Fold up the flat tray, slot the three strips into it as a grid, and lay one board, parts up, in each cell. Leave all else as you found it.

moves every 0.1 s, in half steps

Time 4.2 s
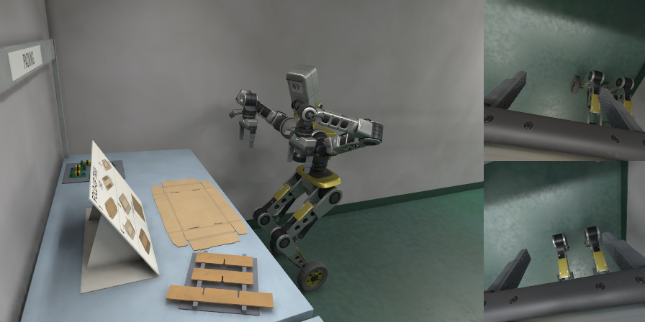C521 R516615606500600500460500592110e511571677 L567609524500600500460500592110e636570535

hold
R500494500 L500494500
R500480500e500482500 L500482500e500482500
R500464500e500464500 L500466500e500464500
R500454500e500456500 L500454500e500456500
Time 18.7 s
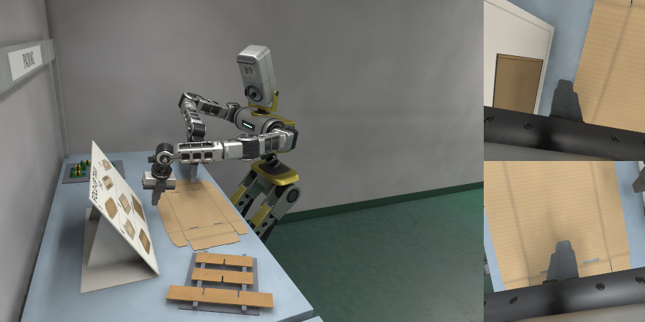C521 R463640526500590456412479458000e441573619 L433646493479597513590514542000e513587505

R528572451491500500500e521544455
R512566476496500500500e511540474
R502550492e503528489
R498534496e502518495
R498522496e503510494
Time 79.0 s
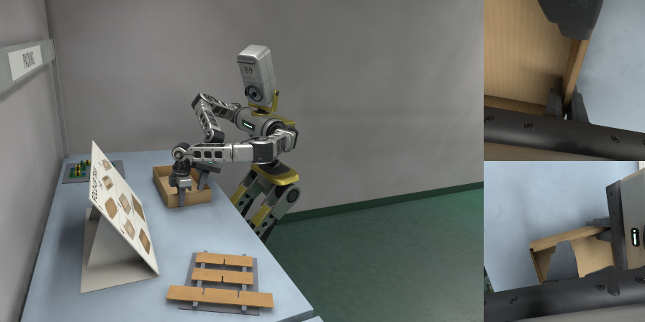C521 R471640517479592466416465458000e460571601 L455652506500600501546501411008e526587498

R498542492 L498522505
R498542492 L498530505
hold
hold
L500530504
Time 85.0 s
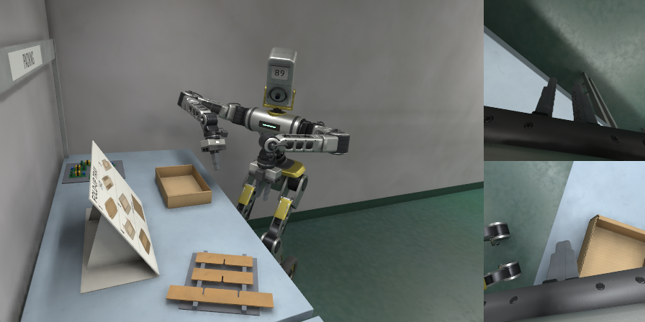C521 R486627540525589462442482420000e438572625 L531633496500600500581500442024e600579521

B541501515
B550501519
B557501521
B560501523
R501500497 B560501523
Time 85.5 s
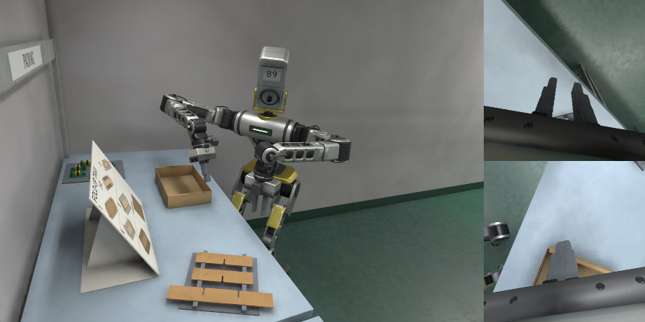C521 R479628508528589464448483416000e425572592 L527633468500600500586500448024e594579500

R502500499 B557501521
B550501519
L500500500500502500500 B541501516
L501498502 B530501512
B517500506
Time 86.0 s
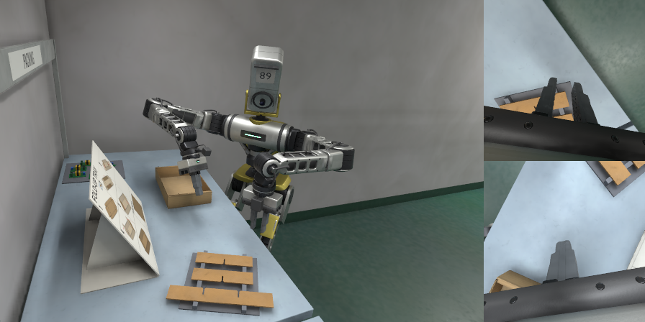C521 R475628483530589466454483413000e416572560 L526633446500600500588500453024e590579481

B506500499
B502500488
B504500474
R497500499 L497502499 B508499459
R496500500 B511499446
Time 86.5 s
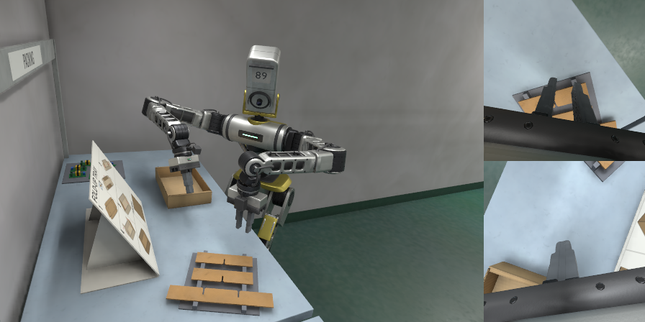C521 R467628486527589464447482417000e413572566 L515633445499600500585500447024e581579474

R496500502 L496500502 B513499437
B515500432
B515500431
L499500498 B514499433
B512499439
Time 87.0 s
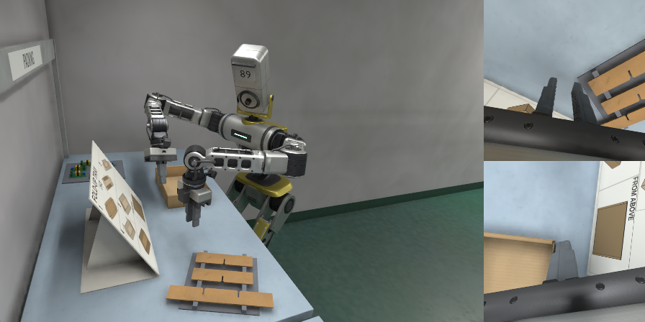C521 R437628501516589458426482435000e407573591 L471633448500600500566500425024e546579459

B510499447
B508500459
L502500499 B506500474
R502500499 L504500498 B502500489
R503500496 L504500498
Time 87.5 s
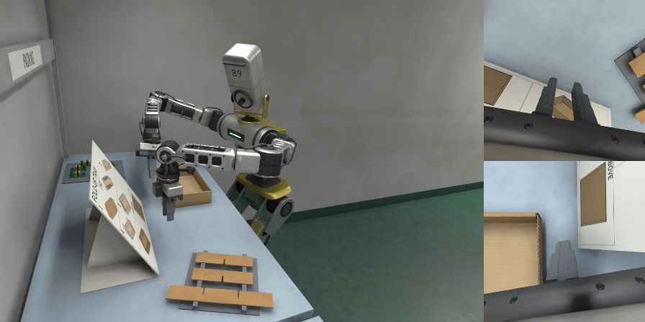C521 R426628509512589456420483443000e407573604 L455633453500600500558500418024e527579455

hold
hold
hold
hold
L513502482500476500508
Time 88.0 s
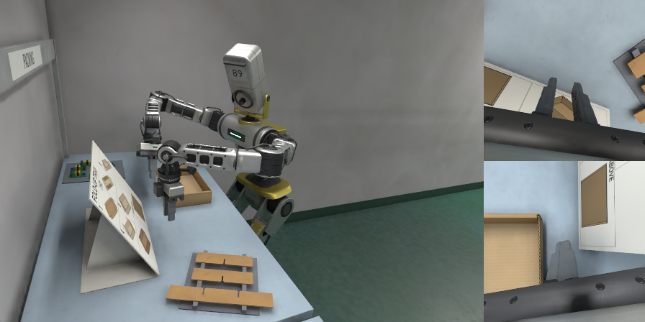C521 R427628509512589456420483443000e407573604 L456633453500600500560500420024e528580455

L526504459500450500517
L539508441500430500500
L545508431500416500509
L549508426500410500500e538500491
L548508425500408500508e533496494
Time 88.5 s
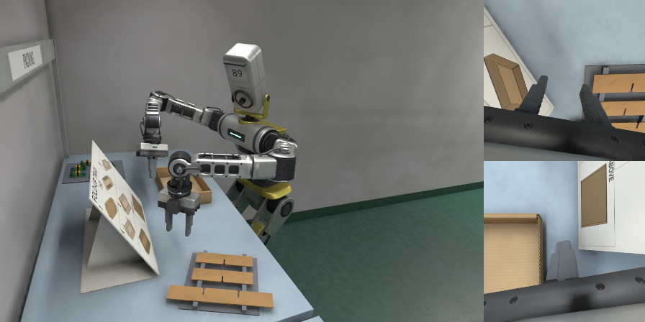C521 R427627509512589456420482443000e407572604 L468635435500600500598500482058e537581452

L548508425500408500500
L549508426500410500500
L549508426500410500500
L547508427499408498500
L547510427499408498500e506502499
